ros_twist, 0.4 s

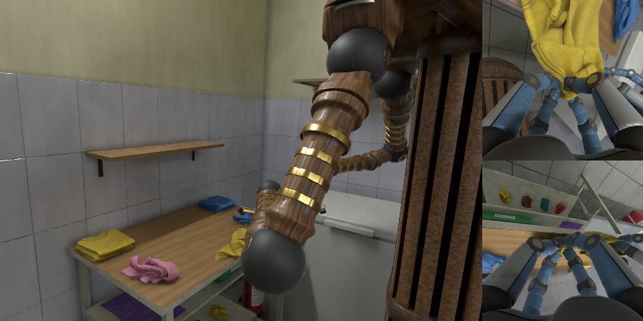R 435 -153 111, 36 39 -85, 30 81 50, 2, tips 0 -9 179, 15 0 179, 0 12 179, -15 0 179. L 413 -11 120, 27 -56 -78, 83 -27 48, 4, tips 0 12 176, 14 -1 177, 0 -12 180, -14 -2 178. Base. Camera -88 898 592, 57 -80 -17, -81 -59 3

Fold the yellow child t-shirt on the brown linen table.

right_twist: {linear: {x: -0.021, y: -0.001, z: 0.010}, angular: {x: 0.00, y: 0.00, z: 0.00}}
right_gripper: {position: 0.000}
right_thumb: {thumb_x: 0.000, thumb_y: 0.000, thumb_z: 0.000}
right_index: {index_x: 0.000, index_y: 0.000, index_z: 0.000}
right_middle: {middle_x: 0.000, middle_y: 0.000, middle_z: 0.000}
right_ring: {ring_x: 0.000, ring_y: 0.000, ring_z: 0.000}
left_twist: {linear: {x: -0.018, y: 0.010, z: 0.009}, angular: {x: 0.00, y: 0.00, z: 0.00}}
left_gripper: {position: 0.000}
left_thumb: {thumb_x: 0.000, thumb_y: 0.000, thumb_z: 0.000}
left_index: {index_x: 0.000, index_y: 0.000, index_z: 0.000}
left_middle: {middle_x: 0.000, middle_y: 0.000, middle_z: 0.000}
left_ring: {ring_x: 0.000, ring_y: 0.000, ring_z: 0.000}
cmd_vel: {linear: {x: 0.000, y: 0.000}, angular: {z: 0.000}}
